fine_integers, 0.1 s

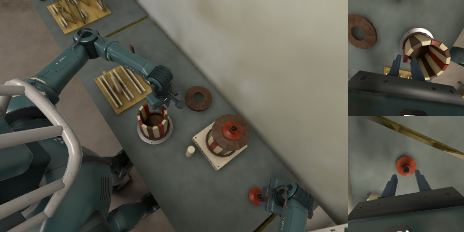R 548 -392 74, 0 0 -100, -84 -54 0, 47. L 425 117 161, 0 -1 -100, -100 0 0, 26. Base. Camera 256 -169 871, 24 30 -93, 81 -58 2
54832,-39212,7367,-27575,15005,76,4714,42492,11715,16077,22251,-22149,110,2640,0,0,0

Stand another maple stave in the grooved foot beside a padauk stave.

54827,-39207,7374,-27575,15006,71,4714,41633,14069,17704,22564,-21840,102,2640,1,-1,1
